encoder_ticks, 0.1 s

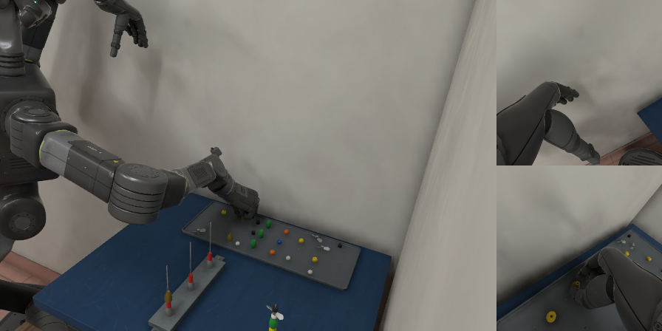R joints 85 70 -99 108 -137 50 -87, 528 -345 22, 15 27 -95, 87 -49 0, 1, tips 15 36 124, 16 60 125, 7 43 71, -10 40 63, -21 39 56. L joints 161 -11 -92 72 119 -115 104, 299 -96 468, 1 10 -99, -85 -52 -6, 96, tips 15 12 123, 21 -106 124, 4 -106 125, -13 -107 122, -28 -104 102. Torso joints 242. Base. Camera -31 -1172 693, 50 74 -45, 84 -54 6
3013,2845,923,3272,486,2613,1061,1,15,36,124,16,60,125,7,43,71,-10,40,63,-21,39,56,3877,1927,999,2866,3397,738,3237,96,15,12,123,21,-106,124,4,-106,125,-13,-107,122,-28,-104,102,242,0,0,2048

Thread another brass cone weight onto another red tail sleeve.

3013,2844,923,3272,486,2614,1061,0,16,42,122,17,52,123,7,43,68,-10,40,60,-21,39,55,3877,1927,999,2866,3397,738,3237,96,15,12,123,21,-106,124,4,-106,125,-13,-107,122,-28,-104,102,242,0,0,2048
